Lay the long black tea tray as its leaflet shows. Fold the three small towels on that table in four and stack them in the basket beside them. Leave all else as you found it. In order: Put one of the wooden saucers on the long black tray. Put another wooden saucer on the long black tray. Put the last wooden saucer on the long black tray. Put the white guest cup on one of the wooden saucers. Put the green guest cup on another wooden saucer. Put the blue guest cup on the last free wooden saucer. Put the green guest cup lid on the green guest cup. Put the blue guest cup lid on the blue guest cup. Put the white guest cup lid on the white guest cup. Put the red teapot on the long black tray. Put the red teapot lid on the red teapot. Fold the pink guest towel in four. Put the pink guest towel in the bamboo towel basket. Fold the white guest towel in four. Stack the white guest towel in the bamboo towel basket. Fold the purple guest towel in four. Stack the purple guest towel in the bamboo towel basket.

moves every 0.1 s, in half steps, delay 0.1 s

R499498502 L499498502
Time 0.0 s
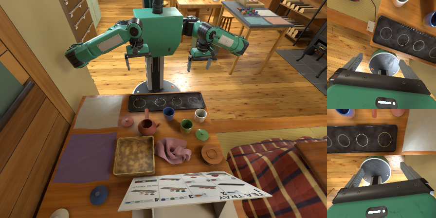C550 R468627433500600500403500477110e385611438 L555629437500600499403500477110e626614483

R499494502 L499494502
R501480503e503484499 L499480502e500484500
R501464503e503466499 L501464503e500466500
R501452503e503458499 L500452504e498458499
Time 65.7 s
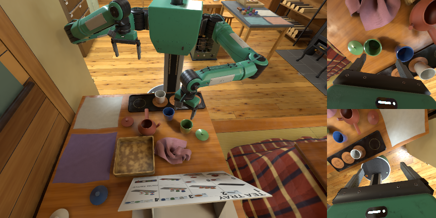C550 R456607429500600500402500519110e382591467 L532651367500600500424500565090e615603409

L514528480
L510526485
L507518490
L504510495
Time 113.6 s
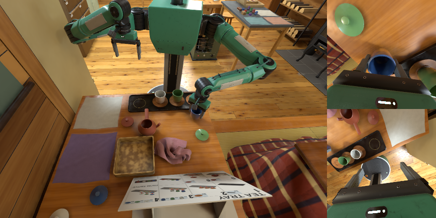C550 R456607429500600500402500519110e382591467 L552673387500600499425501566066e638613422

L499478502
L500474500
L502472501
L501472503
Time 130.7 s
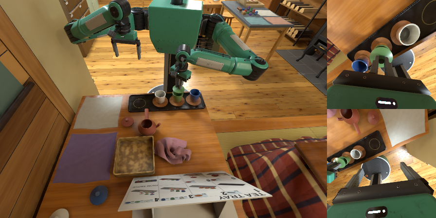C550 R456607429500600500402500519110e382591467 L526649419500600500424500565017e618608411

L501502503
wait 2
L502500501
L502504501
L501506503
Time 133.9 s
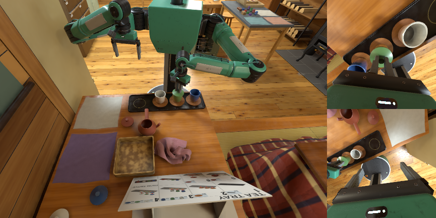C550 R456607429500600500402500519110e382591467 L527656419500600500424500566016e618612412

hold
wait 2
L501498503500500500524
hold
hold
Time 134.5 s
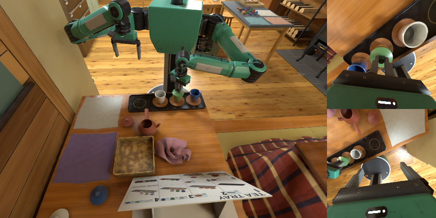C550 R456607429500600500402500519110e382591467 L527656419500600500424500566040e618612412

hold
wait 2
L502494501
L502486501
L499474502
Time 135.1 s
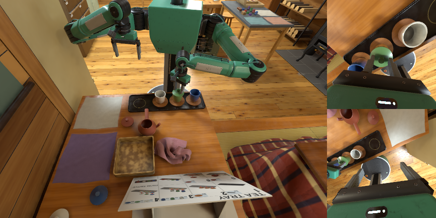C550 R456607429500600500402500519110e382591467 L527655419500600500424500566040e618611412

L499464502
L503460499
L505458498
L513456495500494500500
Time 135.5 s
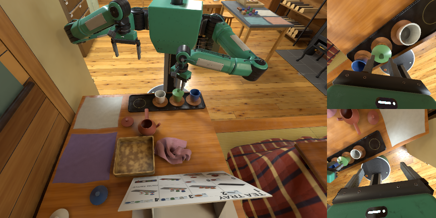C550 R456607429500600500402500519110e382591467 L527647419500600500424500566040e618607411

L520456492500490500500
L531458486500486500500
L538458481498482499500e539458510
L544460479500480500500e546444516
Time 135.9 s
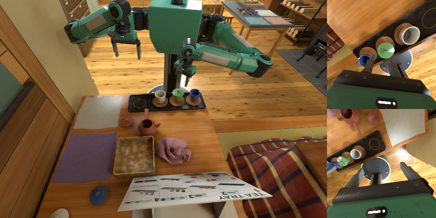C550 R456607429500600500402500519110e382591467 L533638415500600499418500557040e624600412

L544460479500480500500e545460518
L540464482500484500500e534474517
L534470485501486498500e525488512
L523476489500490500500e520492510
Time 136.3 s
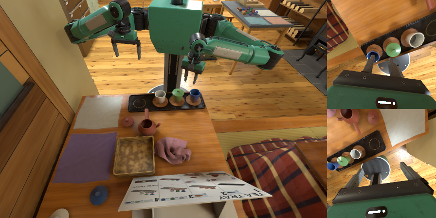C550 R456606429500600500402500519110e382591467 L542630411500600500411500546040e632593416

L514488494500494500500e513498506
L506492496
hold
hold
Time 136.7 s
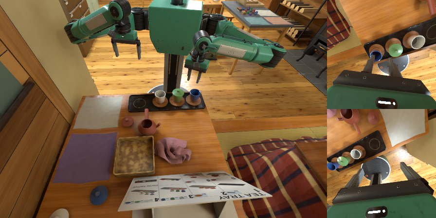C550 R456607429500600500402500519110e382591467 L544629410500600500410500544040e634593417

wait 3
L501498503 B500499504
B499496512
B498493520
B497490528
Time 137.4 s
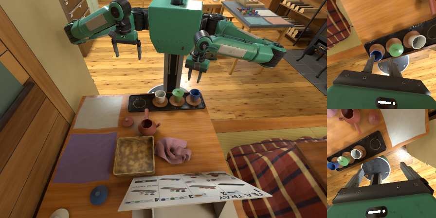C550 R457607428500600500401500516110e383591462 L546629411500600500409500541040e636593421

B496487536
B496485543
B496483550
B495480557
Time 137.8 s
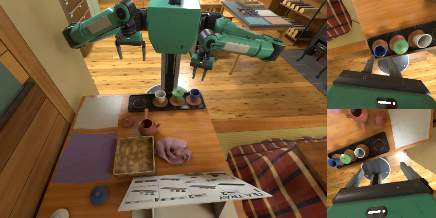C550 R464607423500600500400500505110e387591447 L554628417500600500405500531040e643593439

B494478563
B494476567
B494474572
B494473576
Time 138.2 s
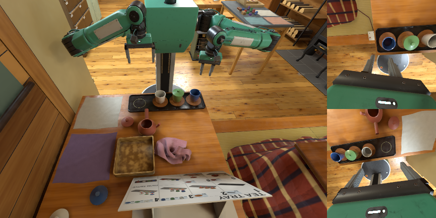C550 R478607417500600500401500485110e397591425 L567629428500600500401500511040e650593469

B494473579
B493472581
B493471581
B493471582
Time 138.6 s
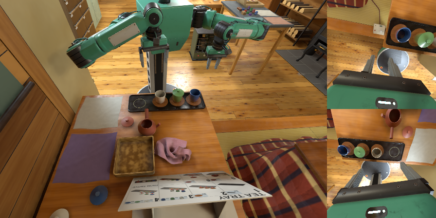C550 R495607413500600500408500462110e415591401 L579629446500600500401500487040e650593505

B494471582
B494472580
B494473578
B494474574
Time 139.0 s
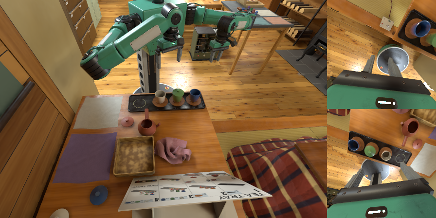C550 R513607414500600500420500440110e439591383 L587629466500600500407500463040e641593541

B494475571
B494477566
B495479561
B495481555
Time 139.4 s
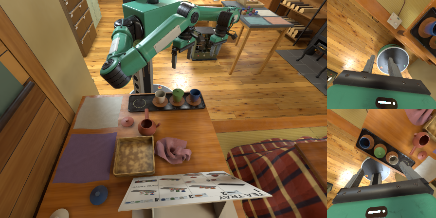C550 R528607418500600500434500425110e461591372 L589629484500600500417500445040e627593568

B495483548
B496486540
B497489532
B498491525
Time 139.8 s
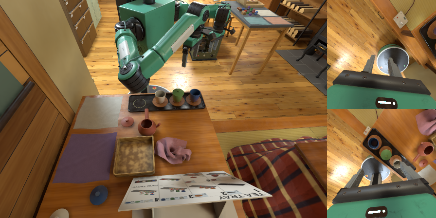C550 R537607422500600500445500417110e476591368 L589628496500600500425500434040e616593583

B498494518
B499497509
hold
hold
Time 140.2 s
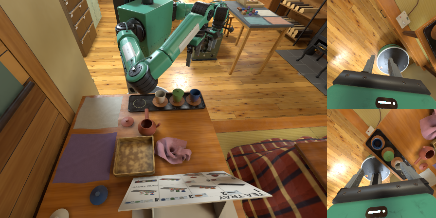C550 R540607424500600500449500414110e480591367 L588629500500600500428500430040e613593587

R498500499
R494502490500502500500e482488496
R486504478500506500494e459478489
R476508455500512500500e434474485
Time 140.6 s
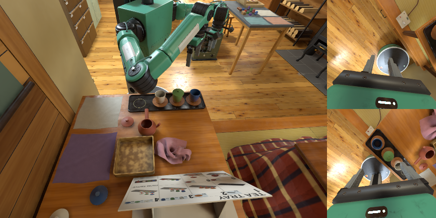C550 R540607422500600500448500415110e475589366 L588629500500600500428500431040e613593587

R469516436500518500495e414474485
R465520427500520500500e400472486
R464520424501520498495e401472494
R465518422501520498500e412492497
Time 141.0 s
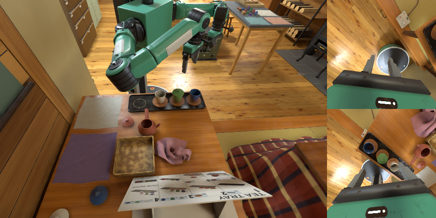C550 R533611408500600500437500422093e454583363 L588629500500600500428500431040e613593587

R465518422498520499495e427508500
R462522423499522502500e435518501
R464520424500522500495e440518504
R465520422500520500500e439512506
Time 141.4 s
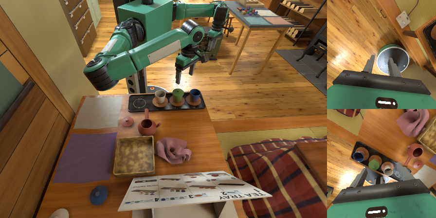C550 R525616391500600501425500433083e439585364 L588629500500600500428500431040e613593587

R465520422498520499495e447512508
R464520424498520499500
R464520424500520500495
R464520424499520502500
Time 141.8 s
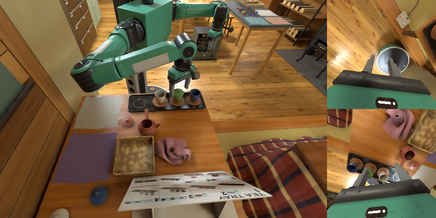C550 R518621373500600501416501445073e427588366 L588628500500600500428500431040e613593587

R462520423497520501495
R461520425498520499500
R460518427500522500495
R457520428500522500500
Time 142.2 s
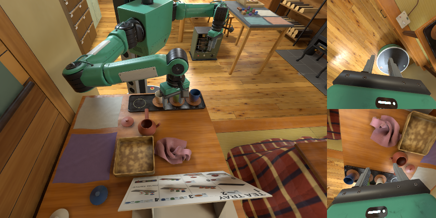C550 R510626356500600500409500459063e419590368 L588629500500600500428500431040e613593587

R455520429498520499496
R451520431498520499500
R448520434498520499497
R447520436497516501500
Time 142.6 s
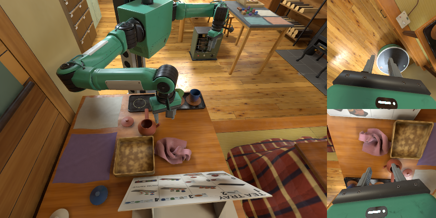C550 R500631340500600500403500474057e412591370 L588628500500600500428500431040e613593587

R443522439497514501497
R440522441496512500500
R437520442496512500497
R438520445496512500500
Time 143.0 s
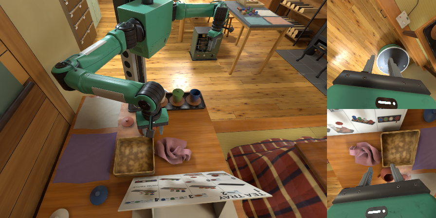C550 R487636326500600498401500484051e406592373 L588629500500600500428500431040e613593587

R435520446496514498500
R432520449498514499500
R431520450497512501495
R432520449496512500500
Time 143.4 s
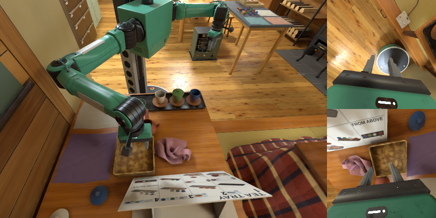C550 R473641314500600497400500494045e401592375 L588628500500600500428500431040e613593587

R432520449496512500497
R433520450496512500500
R433522450496512500497
R433526451496514500500
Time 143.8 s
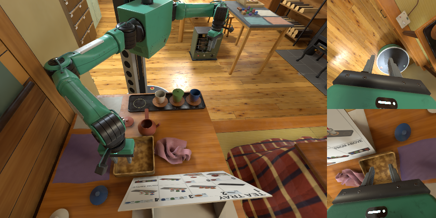C550 R458646302500600495400500503040e399591377 L588628500500600500428500431040e613593587

R435530455497514501500
R448530461496510500500
R460530469496506500500
R464530473495506502500
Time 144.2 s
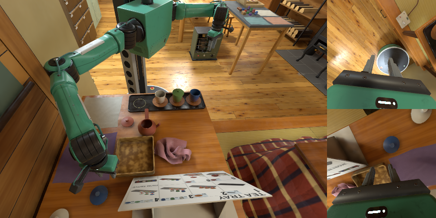C550 R445653292499600493401500511040e399592376 L588628500500600500428500431040e613593587

R468532475493506501500
R469534478493506501500
R469534478495506502500
R472532480496506500500
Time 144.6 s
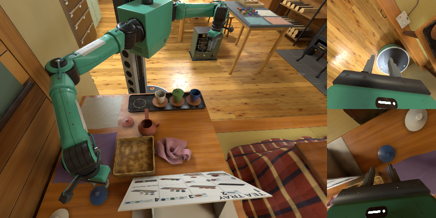C550 R438661286498599489401500516040e401592376 L588628500500600500428500431040e613593587

R478528482496504500500
R483518489
R491508496497502501500
R496502500
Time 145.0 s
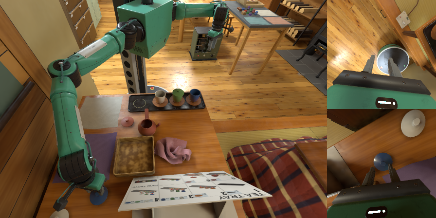C550 R434667283498599487402500518040e402593375 L588629500500600500428500431040e613593587

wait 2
R499496502
hold
R499500502
R499504502500500500497
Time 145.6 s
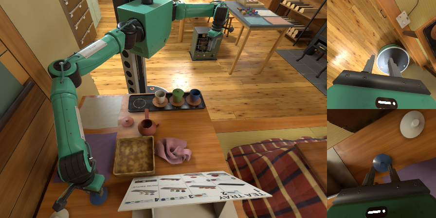C550 R433667282497599486402500519040e402593375 L588629500500600500428500431040e613593587

R499506502
R499508502
R497508501
R497506501500500500495
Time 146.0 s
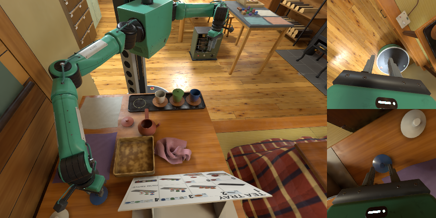C550 R433670282497599486402500519037e403594374 L588629500500600500428500431040e613593587

R499506502
R499508502
R496508503
R496506503498500499497
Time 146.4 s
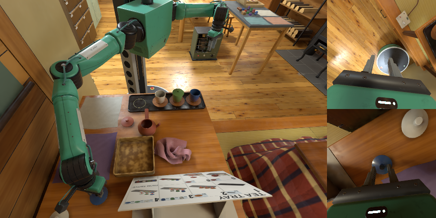C550 R433672282497599487402500519033e404594374 L588629500500600500428500431040e613593587

R497506501
R499506502
R501504503
hold
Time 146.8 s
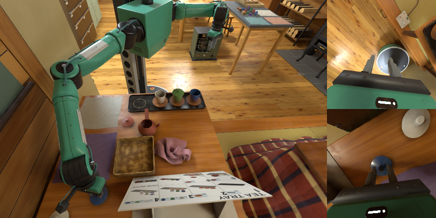C550 R432674282497599486402500519030e404594374 L588628500500600500428500431040e613593587

R499500502
R499502502
R499502502
R499500502
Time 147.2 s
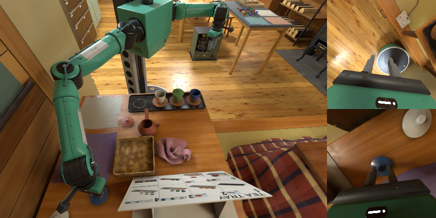C550 R433675282497599486402500519030e404595374 L588628500500600500428500431040e613593587

R498500504
R500500504
hold
R499498502
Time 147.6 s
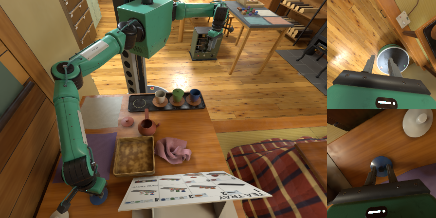C550 R432676282497599486402500519030e404595374 L588628500500600500428500431040e613593587

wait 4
R500494504
hold
hold
hold
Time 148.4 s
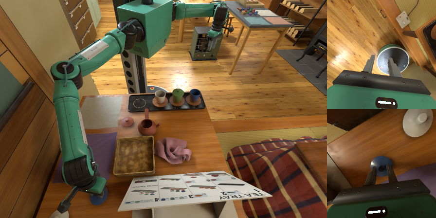C550 R432675282497599486402500519030e404594374 L588629500500600500428500431040e613593587

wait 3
R499498502
R499500502
R501502503
hold
R499500502
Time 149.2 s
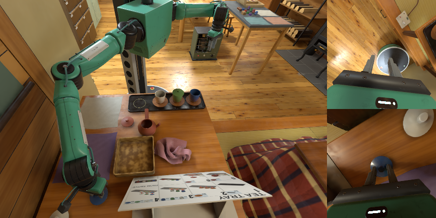C550 R433676282497599486402500519030e404595374 L588629500500600500428500431040e613593587

hold
hold
hold
R501496503500500500493
hold
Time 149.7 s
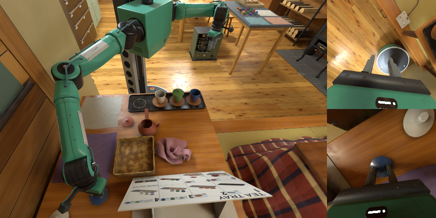C550 R433676282497599486402500519023e405595374 L588628500500600500428500431040e613593587

R499498502500500500493
hold
R499498502500500500493
hold
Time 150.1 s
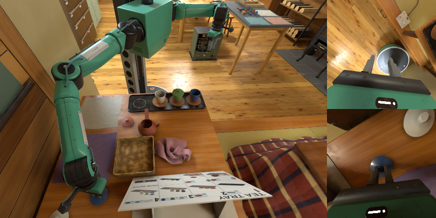C550 R433676282497599486402500519016e405595374 L588629500500600500428500430040e613593587

R499498502500500500493
R499498502500500500504
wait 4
R499492502
R499486502
R498476504
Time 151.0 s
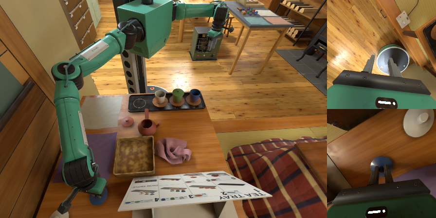C550 R433675282497599487402500519016e405595374 L588629500500600500428500431040e613593587

R500470504
R500464504
R501462503
R501464503
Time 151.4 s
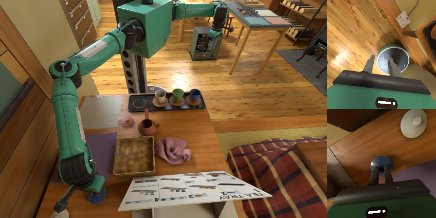C550 R433669282497599486402500519016e403593375 L588628500500600500428500431040e613593587

R504466506
R509462509500498500500
R514460513503496499500
R526460524504492500500
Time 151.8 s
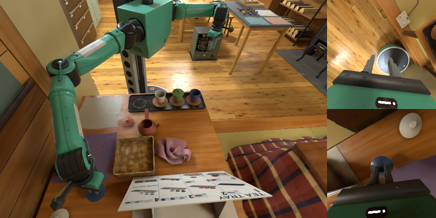C550 R434661283498599487402500517016e401592376 L588628500500600500428500431040e613593587

R539462535505488498500
R546464538507486499500
R547468541507486499500
R549472542507488499500
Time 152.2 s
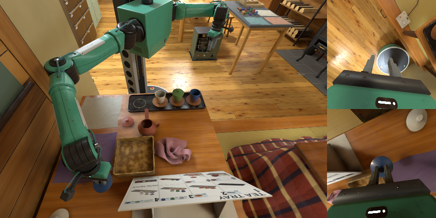C550 R444654291499600491400500508016e399591377 L588629500500600500428500431040e613593587

R549476542507488499500
R555478543504488500500
R558480544501488498500
R562482546499490497500
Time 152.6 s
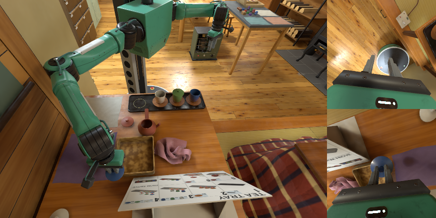C550 R456650300500600494400500499016e399591377 L588629500500600500428500431040e613593587

R561486548500490500500
R562490546500490500500
R563492544500490500500
R564490547500490500500
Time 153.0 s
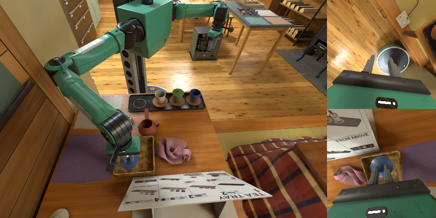C550 R469648310501600494400500491016e401591376 L588629500500600500428500431040e613593587

R564490547498490499500
R562492546498490499500
R562492546500490500500
R562490546500490500500
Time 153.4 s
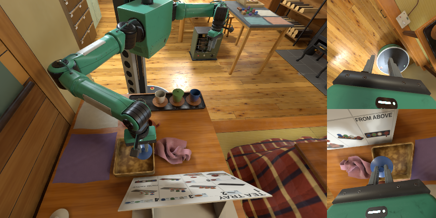C550 R483647319501600493401500484016e405593373 L588628500500600500428500431040e613593587

R561490548498490499500
R562492551498490499500
R559492551500492500500e533502483
R559492553500490500500e532502485
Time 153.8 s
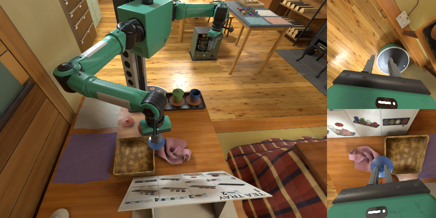C550 R497645330502600492403500477016e411594371 L588628500500600500428500431040e613592587

R553492551498490499500e534504485
R532494531e522504491
R510494512
hold
